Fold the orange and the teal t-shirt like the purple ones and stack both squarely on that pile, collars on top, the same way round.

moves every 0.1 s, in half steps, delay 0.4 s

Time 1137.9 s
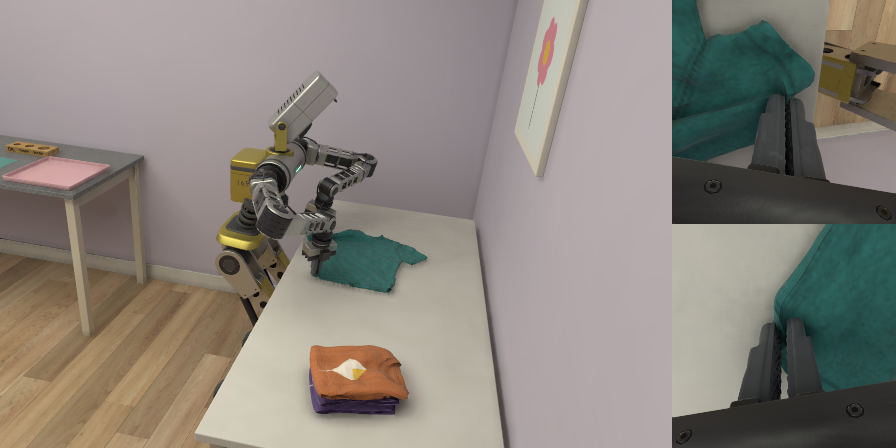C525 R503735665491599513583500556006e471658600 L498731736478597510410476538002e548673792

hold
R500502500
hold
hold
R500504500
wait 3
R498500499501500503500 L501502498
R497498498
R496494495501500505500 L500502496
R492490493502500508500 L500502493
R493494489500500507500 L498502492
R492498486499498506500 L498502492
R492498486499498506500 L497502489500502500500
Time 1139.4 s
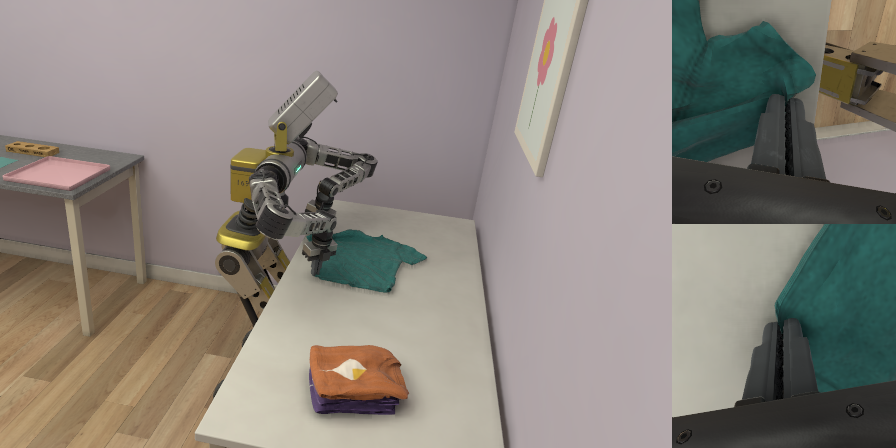C525 R503735664490599513583501556003e471658600 L498732736478597510410476538002e548674791

R490500485499500506500 L497502489
R488500484499500506500 L496502491498502499500
R488500484499500509500 L495502488
R489500482 L495502488
R489500480499500506500 L495502488500502500500
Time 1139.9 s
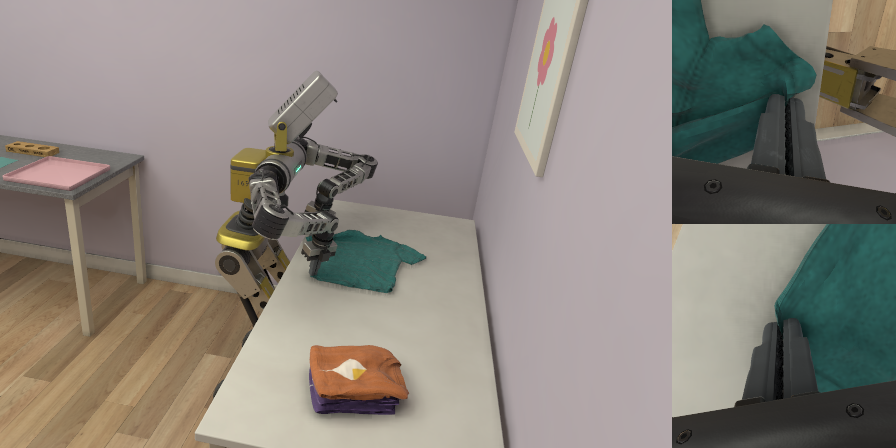C525 R500734662484598513582505557003e468658600 L498732734479597511411476538002e548674789

R487500479499498506500 L494500487
R489500480499498506500 L494500487498502499500
R491500483 L496500491
R494498490498500503500 L497500494
R497500494 L499500497500502500500
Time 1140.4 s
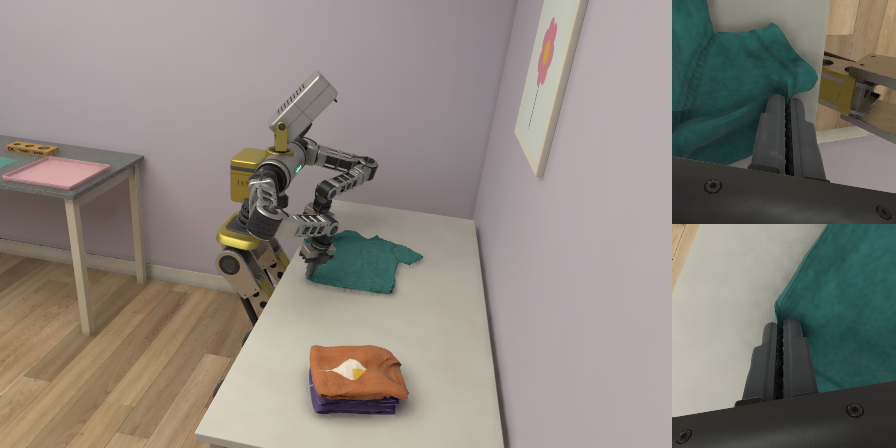C525 R497734657478597513582511557003e463659599 L497733730479597510411477539002e549675785

hold
R500500500 L500500500
hold
hold
R500498500500498500500 L500494500500498500500
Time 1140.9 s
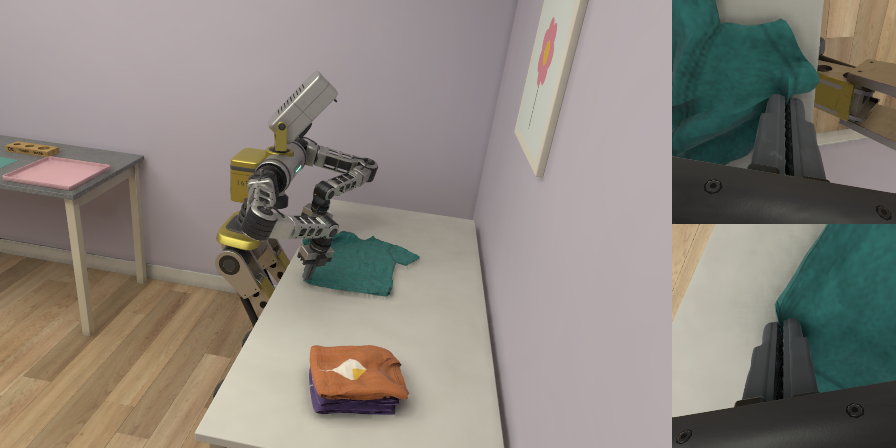C525 R495734653475596512581514557003e460659599 L496733728480597510411478541002e549675782

R500496500503494499500 L502486501
R500494500503492499500 L503478502501498503500
R501492498503490499500 L503472502501496503500
R503490499504486500500 L503466502502494501500
R504488500504484500500 L506462501502494501500
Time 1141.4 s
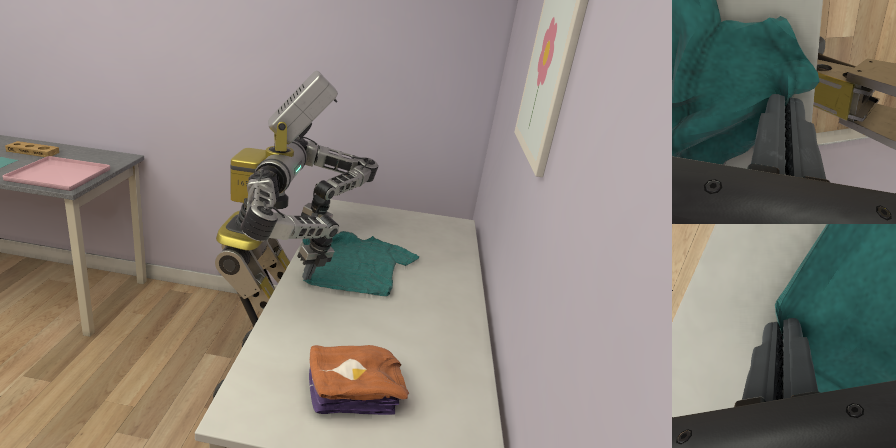C525 R495733653475596512580514558003e460659599 L496732728480597510411478540002e549675782

R507486500504482500500 L512458500502494501500
R508484498504480500500 L516454500502494504500
R508484498507480500500e508490502 L522450499502492504500
R513484498507478500500 L525450496503492502500
R515484497507478500500 L532452493502492501500
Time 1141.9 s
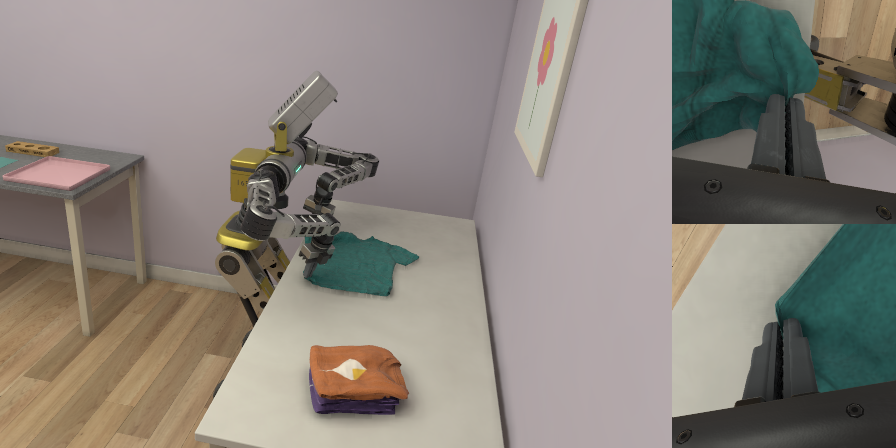C525 R496731653474596512573511568003e460659599 L497723729478597510410476536002e549671783

R518484497506478501500 L538458494501492503500
R521488496505478499500 L543470493502492504500
R521492496505478499500 L546484492503492502500
R521496496507478500500 L547494490503490502500
R521498496507478500500 L551498492502490501500
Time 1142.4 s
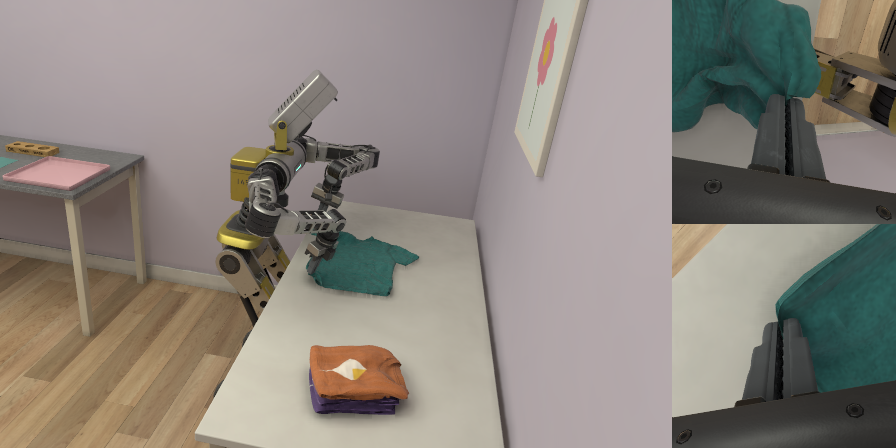C525 R499726652471595513558507582003e463657599 L504710727475596510408473529002e550663786

R521500496507478500500 L551500492501492503500
R520500498507478500500 L552500491501492503500
R520500498505478499500 L553506492502492501500
R518502497505478499500e523490509 L553514492502492501500
R516506496506476501500 L552522491503490502500e500508496
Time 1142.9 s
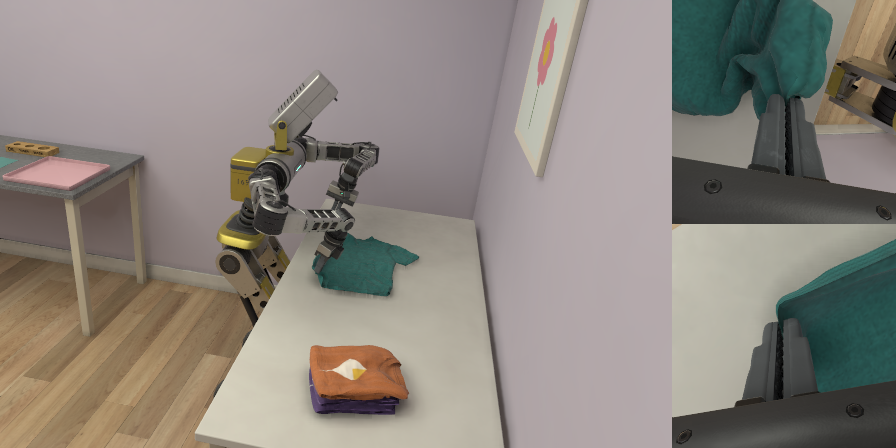C525 R505725651469594512539501592003e468655600 L517706725472596510407471520002e550661790

R516506496506478501500e520498505 L550528490503490502500e501504494
R514508496505478499500 L546532492502492501500
R513510498505478499500 L543536493502492501500
R513510498507478500500 L541536493502492501500
R513510498507478500500 L536540493502492501500
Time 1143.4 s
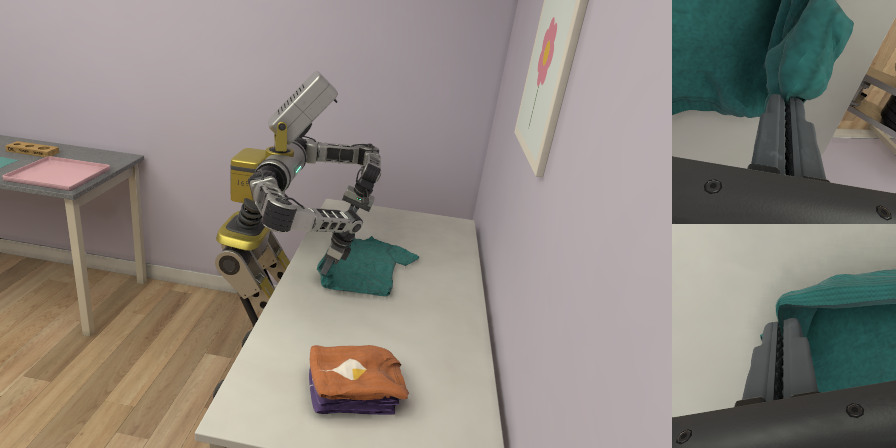C525 R510725650467594511519495598003e474653601 L532709723469595509406468512002e550663790

R510510499507478500500 L531538495502492501500
R508508498505478499500 L525536496502490501500
R508508498505478499500 L521530496502490501500
R505508499505478499500 L516526496502492504500
R503506499504482500500 L513520498501494503500
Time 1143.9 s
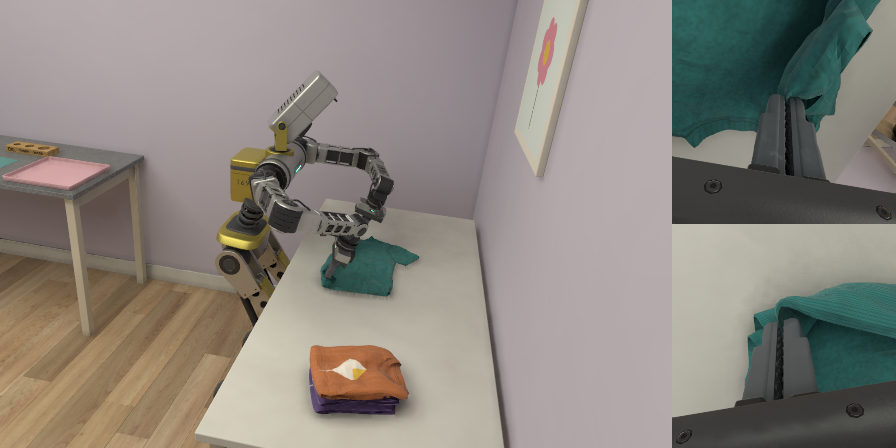C525 R514728650465593510498489599003e478654602 L542720720466594509406466504002e550666788

R503504499504484500500 L510516499502494501500
R503504499504486500500 L507514500502494501500
R503504499504488500500 L504510500502496501500
R501502498503490499500 L503506499500496500500
L500504500
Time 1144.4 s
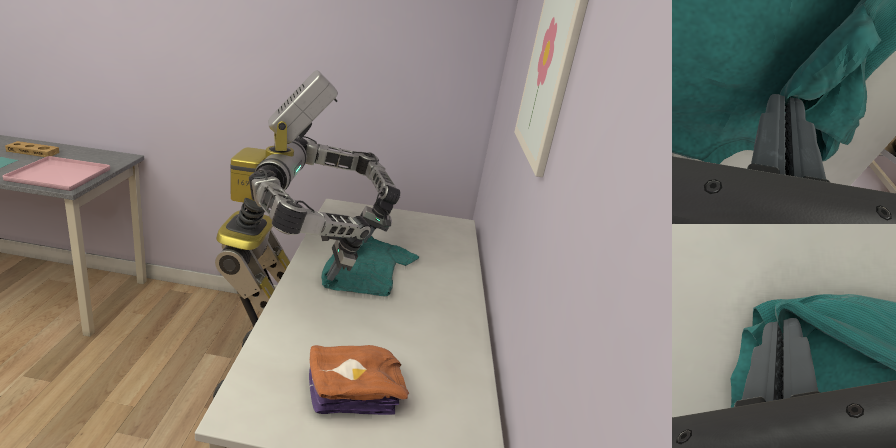C525 R515730649464593508479484596003e481655603 L547727720464593507407464497002e549670785

R500500500500498500500
L502502501
hold
L500500500
hold
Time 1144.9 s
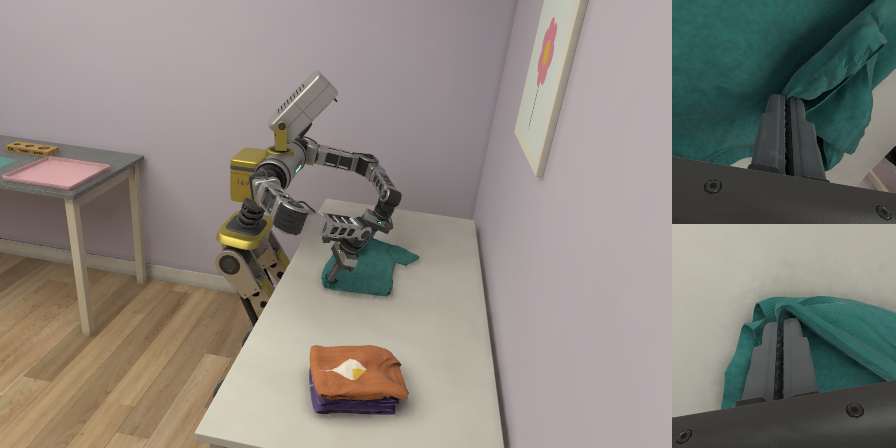C525 R516730649464593507471481594003e482656604 L548729719463593506407463493002e549672785

L500498500502498501500
R503502499 L504500498
R504502500501498503500 L506502497502500501500
R505500499 L509502496501500503500
R507500500500500504500 L513502494500500504500
R509502501501500505500 L514502492501500505500
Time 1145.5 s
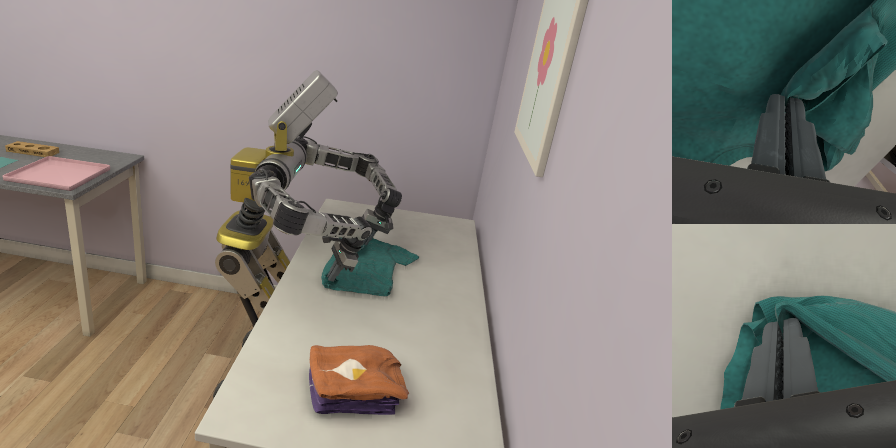C525 R516730649464593507471481594003e482656604 L548729719463592507407463492002e549672785

R509502501501498505500 L511502493
R510500499500498504500 L511502493501500503500
R507500500500500504500 L513502494501500503500
R507502500501500503500 L512502495502500504500
R505502499501500503500 L509502496501500503500
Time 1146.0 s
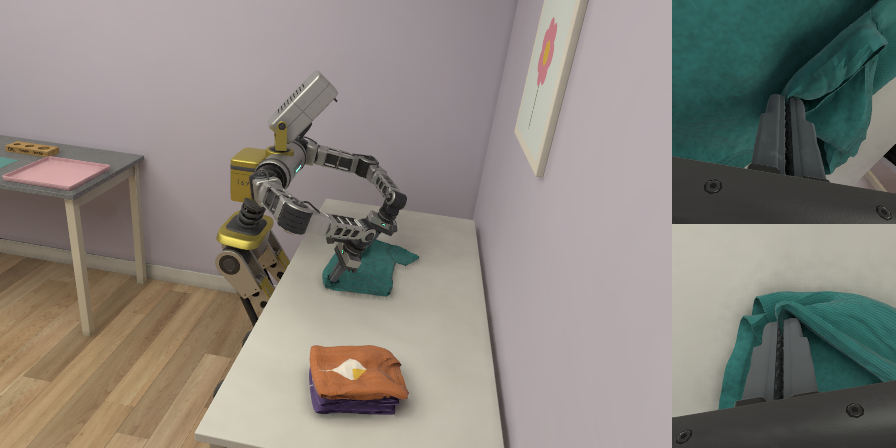C525 R518731649460591508471479594003e485656605 L551730718459591508409460492002e549672782

hold
hold
hold
R500500500
hold
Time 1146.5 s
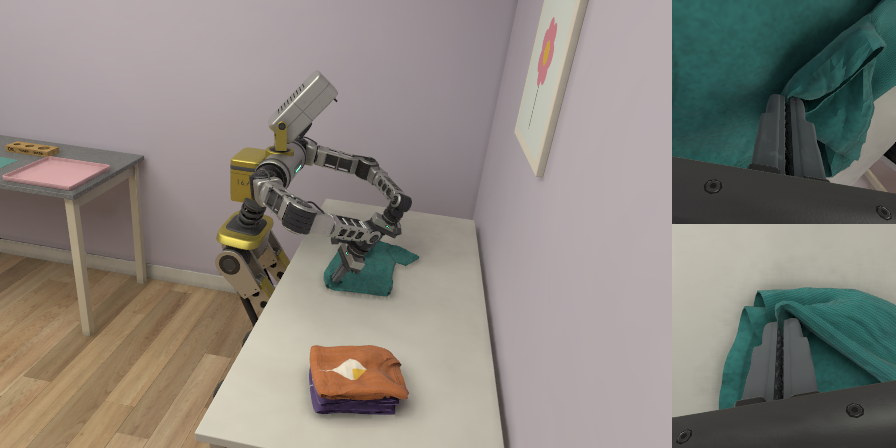C525 R520731649457590508472478593003e488656606 L554730716457590508410458492002e549673778

hold
R500500500500502500500e498494499 L500498500
R497498501500504500500e498492499 L498494499500502500500
R496496500498506499500 L496490500500504500500
R493496500496508500500 L493488500499504497500
R493494500496512500500 L488486500499504497500
R493494500496514500500 L486482501498506499500
R491492499494516499500 L481476501498506499500
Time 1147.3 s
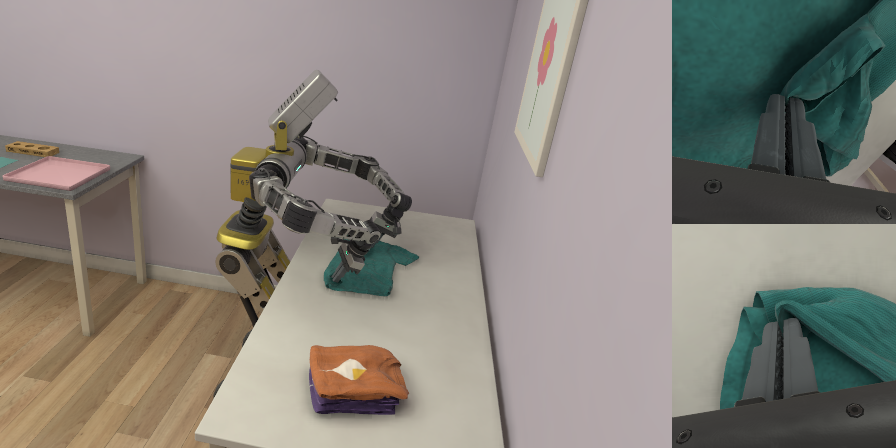C525 R519731649457590509474478594003e488655606 L554729716457590509410458493002e549672777

R488492500493518500500 L477472500498506496500
R487490502493520500500 L471468502498508496500
R486492501493520500500 L467466502497508498500
R486492501493520500500 L460462502497508498500
R485492503493520500500 L452458503497506498500
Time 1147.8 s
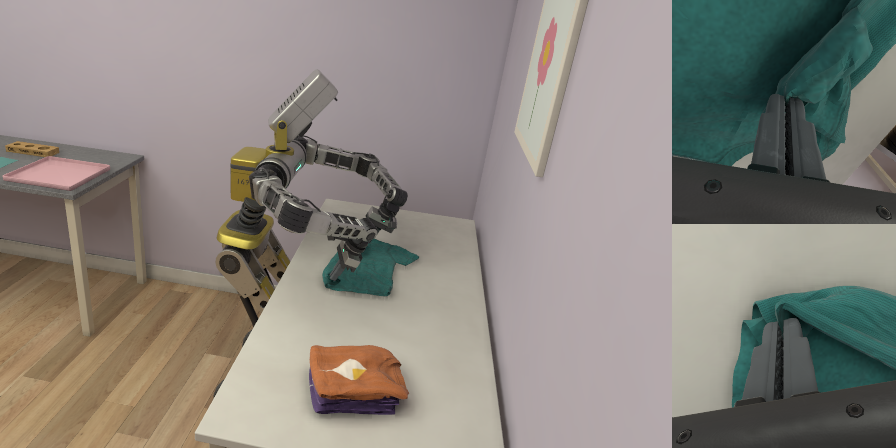C525 R517729649459591510487484598003e485655605 L550724716460591509408460498002e549670779

R483490502494520499500 L450460503499506497500
R483492502494520499500 L447464504499508497500
R483494502493520500500 L446470506497508498500
R482496503491520499500 L446474506497508498500
R480496502491520499500 L443478506498508499500
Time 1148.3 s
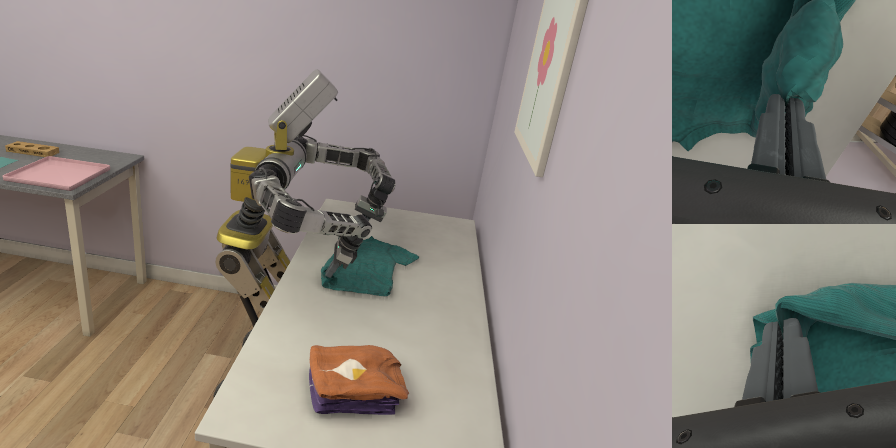C525 R513727650461591511505490599003e481654603 L539714717464593509407463506002e550665783

R481496501493520500500 L441482505499508497500
R481498501493520500500 L443486506498508496500
R481498501493520500500 L445492507497508498500
R482500503494520499500 L447502508497508498500
R483504502494520499500 L449510508497508498500
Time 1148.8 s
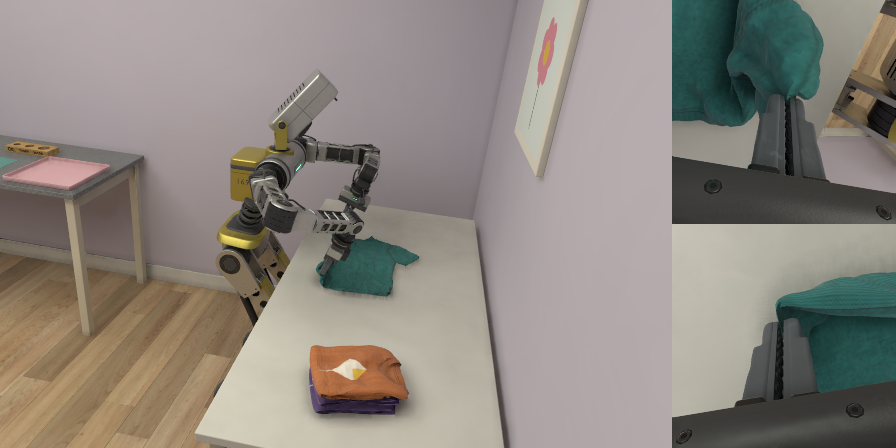C525 R508725650464592512524497597003e475654601 L524707719467594510407466513002e550662785

R483506502493520500500 L454518508498508496500
R483506502493520500500 L457522507498508496500
R485506503493520500500 L461526508497508498500
R486508501492520498500 L464526507498508499500
R487508502492520498500 L468526507498508496500
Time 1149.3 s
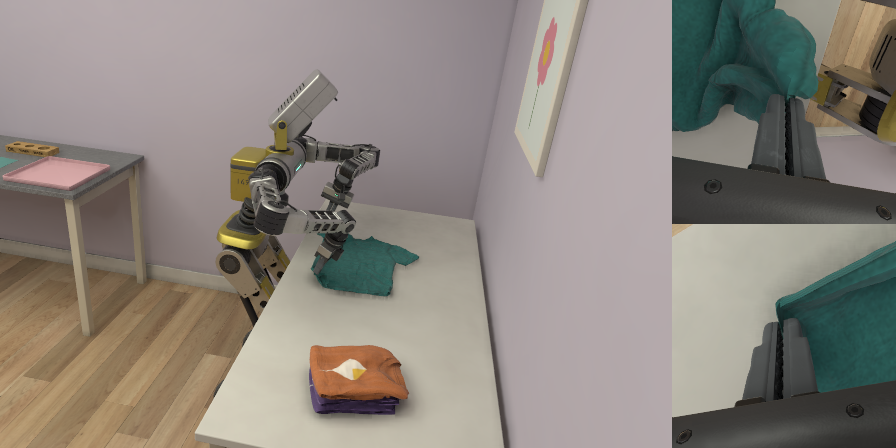C525 R503725651466593512542503591003e469655600 L509707721471595509407469521002e550662784

R487508502493518500500 L473526507498506496500
R490508501495516501500 L479526509498506496500
R493508500496516500500 L483526506498506499500
R493506500496514500500 L485520505498506499500
R495506501496510500500 L490518506499504497500
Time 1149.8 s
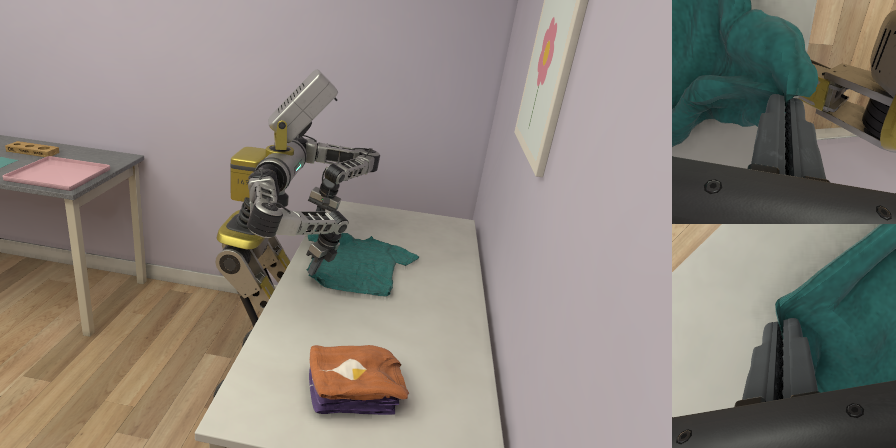C525 R499727651469594512559509581003e464657599 L499714723475596509408473529002e550665781

R496506500496508500500 L495514504499504497500
R496504500498506499500 L496510502
hold
R500500500
hold
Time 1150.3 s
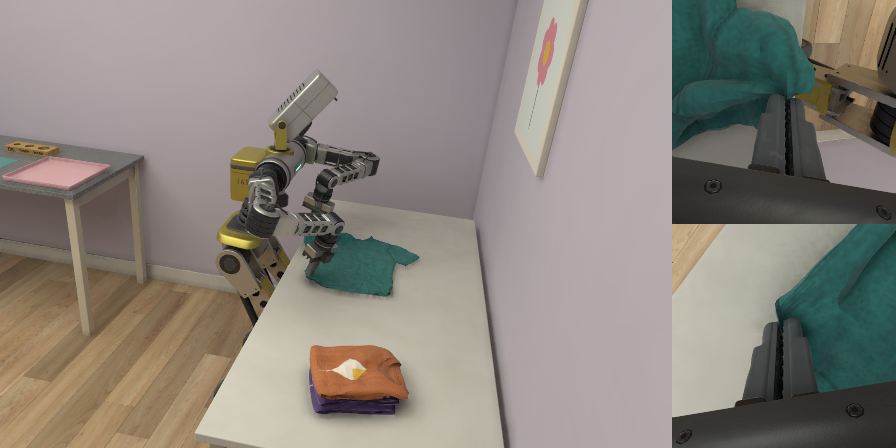C525 R497729652471595511568512572003e462657599 L495720725477597509409475533002e549668779

hold
L500500500
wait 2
R502498501500498500500 L503496499
R502496501502494501500 L504492500499498502500
R504496500503490502500 L507486500501496503500
R507494500503488502500 L510482499502496504500
R509494501506486501500 L517478498503494506500
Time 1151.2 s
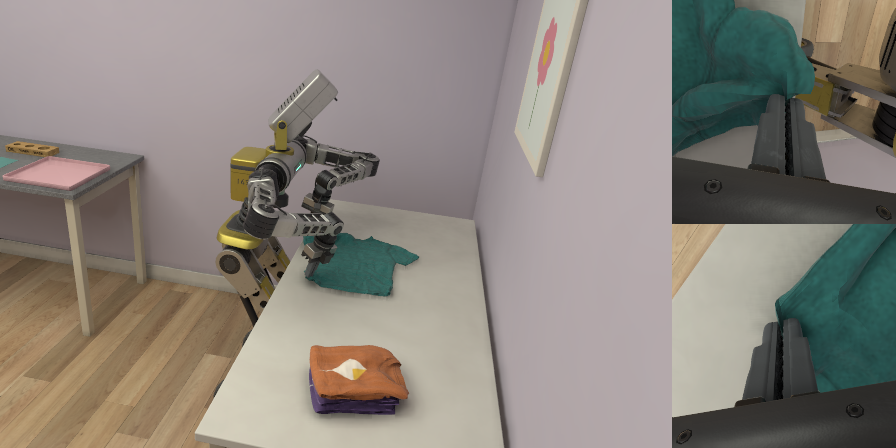C525 R497730652471595512569512571003e462658599 L495721725477597509409475534002e549669779

R512492500508484502500e514488504 L524478498503494506500
R514490499508480502500 L532476497503492506500e502484520
R519490499508478502500 L537474496503492506500
R519492499510478503500 L544478495503492506500
R522494499511478502500 L551484495505492507500
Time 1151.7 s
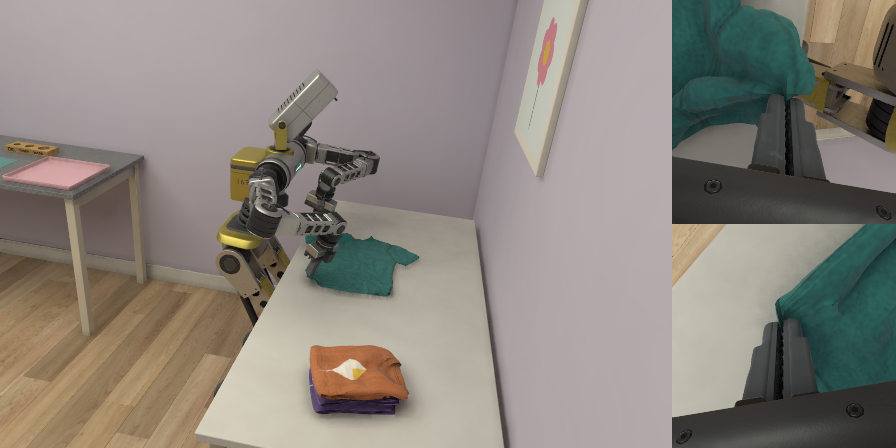C525 R498728652469594512562511578003e464657599 L498717725474596509409472530002e550667781

R522496499509478501500 L554492494505492507500
R520498498508478502500 L554500494503492506500
R520500498508478502500 L551506495503492506500
R522500499510478503500 L551508495505492507500
R520502498510478503500 L552516493506492506500
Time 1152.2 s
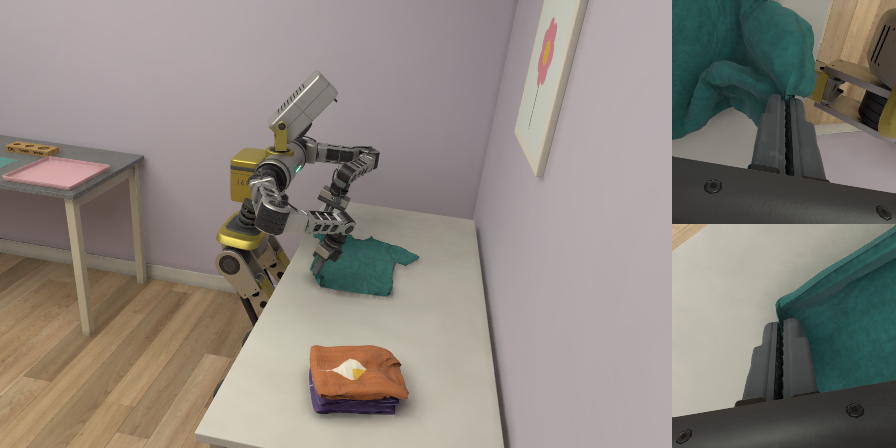C525 R503726651465593513545504589003e470655600 L509711724467594511409465523002e550664786

R520506498509478501500 L552524493504492505500
R518508497509476501500 L548530493503492506500
R517508498508476502500 L542534494503492506500
R515508497508478502500 L538534494503492506500
R514510499511478502500 L533534496503492506500
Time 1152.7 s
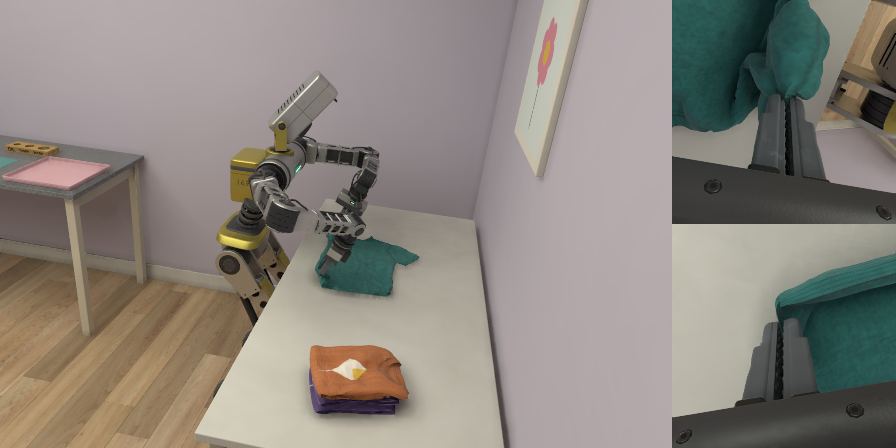C525 R509726651459590513526497597003e477654602 L523712722460591512410458514002e550666788

R513510498511478502500e524496511 L530534496503490506500
R512510500508478502500e524496511 L525532496503490506500
R510508499506480501500 L518524497503492506500
R505506499508482502500 L513520498504494505500
R504504498508484502500 L508516498504494505500
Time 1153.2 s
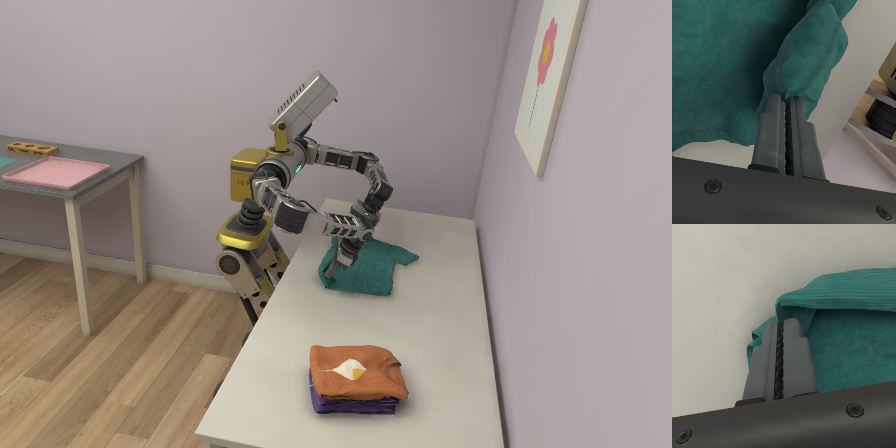C525 R514728650455589512504489599003e483655604 L534721720453587511412452506002e549671785

R503504499506486501500 L505512499502494504500
R503504499504490500500 L503508499501496503500
R500502500502492501500 L503504499501498503500
hold
R500500500
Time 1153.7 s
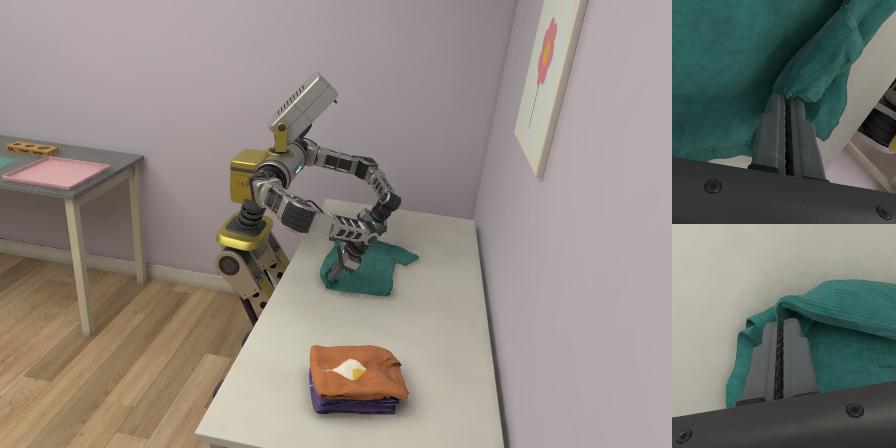C525 R516730650451587510487481597003e488656606 L539728719447584511415447497002e549675783

hold
hold
R504502500 L502502501
R510502499 L504504500502498501500
R514500499502500501500 L507504500
R514500499 L508504498501500503500
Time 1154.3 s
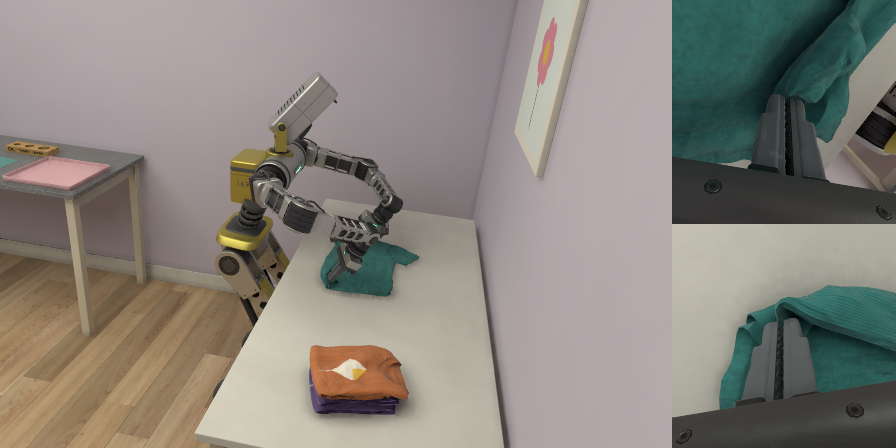C525 R516731650450586509481479596003e489656607 L540729719445583510416445495002e549676782

R514502499 L510504499
R515502497 L510504499
R514502499 L507504500
R513502498502498501500 L505502499502500501500
hold
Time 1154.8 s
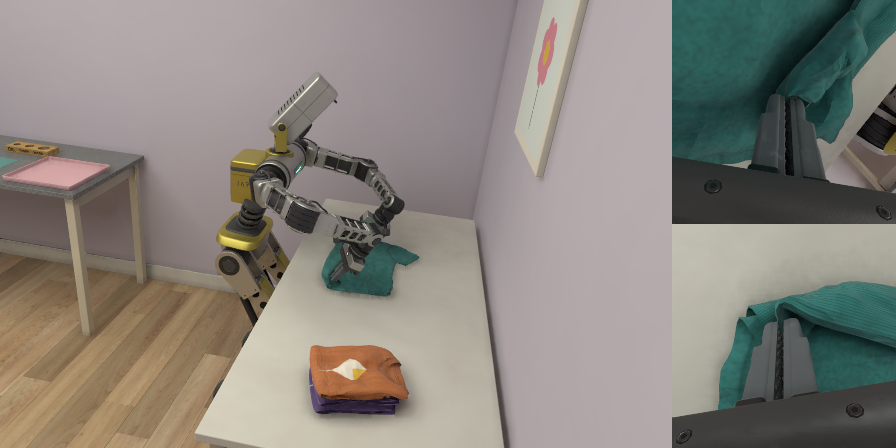C525 R519731650450586510481478596003e491656608 L541730719444582510417445495002e548676781

R503500499500500500500
hold
hold
L502502501
hold
